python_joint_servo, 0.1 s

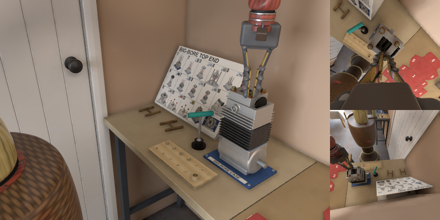R joints 24 26 24 72 0 57 -48, 649 -269 283, 0 0 -100, 42 -91 0, 12. Torso joints 269. Base. Camera -58 -507 562, 71 54 -44, 61 -79 0
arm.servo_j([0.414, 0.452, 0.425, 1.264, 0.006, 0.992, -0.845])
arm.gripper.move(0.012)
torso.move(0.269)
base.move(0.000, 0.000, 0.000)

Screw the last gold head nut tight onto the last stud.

arm.servo_j([0.415, 0.453, 0.424, 1.263, 0.007, 0.996, -0.345])
arm.gripper.move(0.007)
